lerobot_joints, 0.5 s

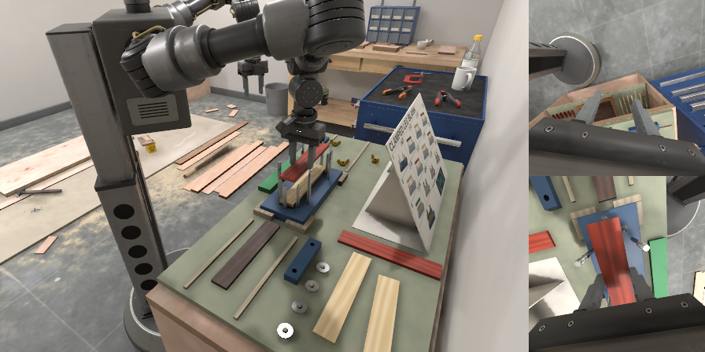R joints 112 39 -126 129 -63 1 134, 417 -273 154, 0 0 -100, -65 76 0, 44. L joints 115 32 -112 132 -70 10 109, 409 212 215, 0 0 -100, 98 20 0, 53. Torso joints 779. Base. Camera 104 -974 600, 23 81 -54, 96 -29 -2
{"right_j1.pos": 112.3, "right_j2.pos": 38.7, "right_j3.pos": -125.5, "right_j4.pos": 128.9, "right_j5.pos": -62.8, "right_j6.pos": 0.7, "right_j7.pos": 134.1, "right_grip.pos": 40, "left_j1.pos": 114.5, "left_j2.pos": 31.7, "left_j3.pos": -112.1, "left_j4.pos": 131.8, "left_j5.pos": -70.0, "left_j6.pos": 9.8, "left_j7.pos": 109.4, "left_grip.pos": 48, "t1.pos": 779.1, "forward.pos": 0.0, "left.pos": 0.0, "turn_left.pos": 0.0}

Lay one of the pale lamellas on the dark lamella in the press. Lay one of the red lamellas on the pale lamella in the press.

{"right_j1.pos": 105.3, "right_j2.pos": 38.4, "right_j3.pos": -124.1, "right_j4.pos": 126.6, "right_j5.pos": -63.5, "right_j6.pos": -4.5, "right_j7.pos": 132.8, "right_grip.pos": 31, "left_j1.pos": 114.6, "left_j2.pos": 31.6, "left_j3.pos": -112.0, "left_j4.pos": 131.8, "left_j5.pos": -70.1, "left_j6.pos": 10.0, "left_j7.pos": 109.4, "left_grip.pos": 48, "t1.pos": 778.0, "forward.pos": 0.0, "left.pos": 0.0, "turn_left.pos": 0.0}
